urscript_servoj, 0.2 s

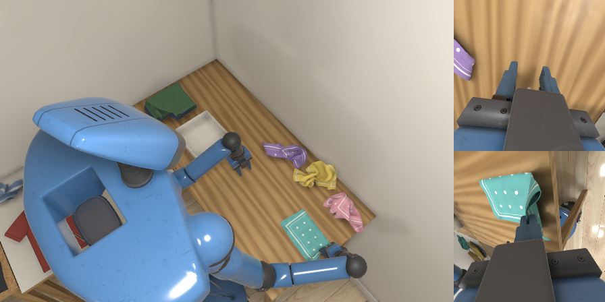R joints 32 18 82 33 -112 -18, 490 -340 873, 7 55 -83, -7 -83 -55, 3. L joints -8 2 114 7 -106 -84, 460 131 902, 15 -15 -98, -98 7 -16, 40. Torso joints 713. Base. Camera -26 -515 2378, 28 44 -85, 80 -60 -5
servoj([0.5576, 0.3085, 1.4314, 0.5692, -1.9465, -0.3071]) # right
rq_move(248) # right
servoj([-0.1475, 0.0325, 1.9891, 0.1285, -1.8504, -1.4593]) # left
rq_move(147) # left
set_torso([0.713])
set_base([0.000, 0.000, 0.0000])

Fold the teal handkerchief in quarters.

servoj([0.4960, 0.2549, 1.5755, 0.4854, -1.9383, -0.2512]) # right
rq_move(255) # right
set_base([0.000, 0.000, -0.0001])
